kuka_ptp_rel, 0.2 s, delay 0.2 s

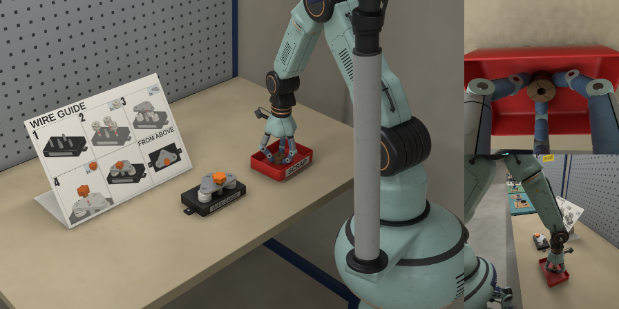R joints 17 29 118 5 26 103, 397 -125 22, 0 0 -100, -56 -83 0, 31, tips 0 -24 145, 20 12 145, -20 11 145. Torso joints 289. Base. Camera -558 1183 1046, 56 -64 -53, -76 -66 -1

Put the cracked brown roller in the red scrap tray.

GRIP(41.1)
SET_thumb({thumb_x 0.0, thumb_y -2.3, thumb_z 1.1})
SET_index({index_x 1.7, index_y 0.8, index_z 1.0})
SET_middle({middle_x -2.4, middle_y 1.6, middle_z 1.1})
